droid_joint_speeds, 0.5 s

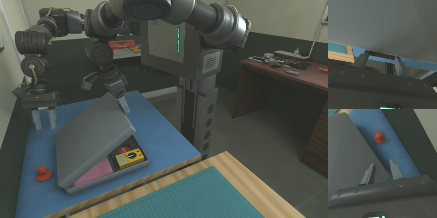R joints 95 20 -104 83 -61 2 -78, 629 -107 935, 19 24 -95, 78 -62 0, 41. L joints 111 3 -110 108 -66 28 -2, 394 46 990, -25 7 -97, -28 -96 0, 70. Torso joints 744. Base. Camera 721 606 1329, -60 -63 -49, -72 69 0

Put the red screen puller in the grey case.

[-0.12, -0.55, -0.09, -0.94, 0.06, 0.19, -0.07, 0.63, 0.00, -0.01, 0.00, 0.00, 0.00, 0.00, 0.01, 0.45, 0.000, 0.000, 0.000, 0.000]
